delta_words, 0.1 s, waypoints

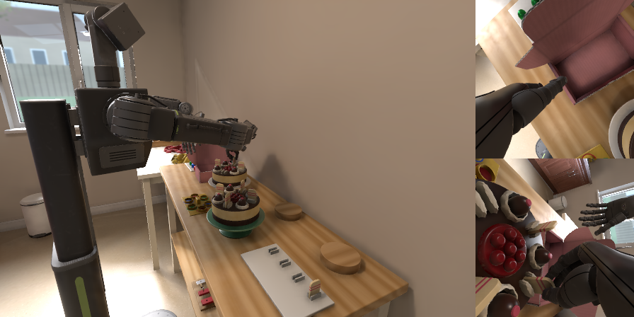R -18 323 1157, 18 87 47, -94 2 34, 5, tips 12 31 105, 20 49 105, 6 49 105, -8 35 48, -18 35 43. L -230 276 1215, 36 71 -61, 34 -71 -62, 11, tips 58 -74 73, 25 -94 100, 5 -101 106, -16 -95 100, -35 -81 87. Base. Camera 486, 0 27 96, 100 0 0

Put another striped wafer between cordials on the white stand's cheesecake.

R up 30 cw 1 open 10t500493500i500506500m500506500r500500501l500499501 L right 0 cw 1 close 1t500500500i499501500m500500500r500501501l500500500 B500500500
